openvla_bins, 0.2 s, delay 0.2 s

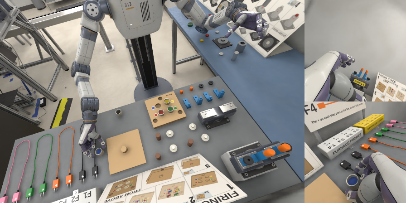R -257 233 650, 56 80 24, -75 61 -27, 28, tips 15 17 124, 15 77 125, 6 44 74, -10 40 66, -21 39 59. L 360 -272 547, -54 82 -21, -62 -22 75, 96, tips 15 12 123, 21 -106 124, 4 -106 125, -13 -107 122, -28 -104 102. Base. Camera 665, -13 -53 -84

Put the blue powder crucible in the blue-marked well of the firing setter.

128 128 128 128 128 128 33 128 135 128 128 120 128 128 128 128 128 128 128 128 128 128 128 128 128 128 128 128 255 128 128 128 128 128 128 128 128 128 128 128 128 128 128 128 128 128 128
